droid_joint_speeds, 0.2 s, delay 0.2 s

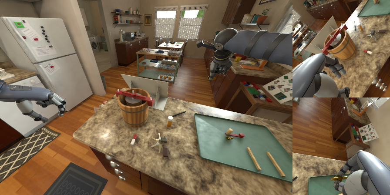R joints 136 50 -131 83 81 -85 80, 595 -444 1266, 0 0 -100, 55 -84 0, 4, tips 15 34 124, 15 60 126, 7 45 63, -10 43 56, -22 41 51. L joints 137 82 -111 117 117 -73 -15, 419 300 1244, 0 0 -100, -62 78 0, 30, tips 15 -24 124, 24 -69 125, 6 -69 125, -10 -40 66, -21 -39 59. Torso joints 788. Base. Camera 136 -10 1513, 79 -10 -61, -12 -99 0

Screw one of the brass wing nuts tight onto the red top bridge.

[-0.42, 0.04, 0.58, -0.19, 0.26, 0.45, -1.36, 1.00, 0.000, 0.000, 0.000, 0.000, 0.000, 0.000, 0.000, 0.000, 0.000, 0.000, 0.000, 0.000, 0.000, 0.000, 0.000, 0.00, 0.00, 0.00, 0.00, 0.00, 0.00, 0.00, 0.70, 0.000, 0.000, 0.000, 0.000, 0.000, 0.000, 0.000, 0.000, 0.000, 0.000, 0.000, 0.000, 0.000, 0.000, 0.000, 0.001, 0.000, 0.000, 0.00]
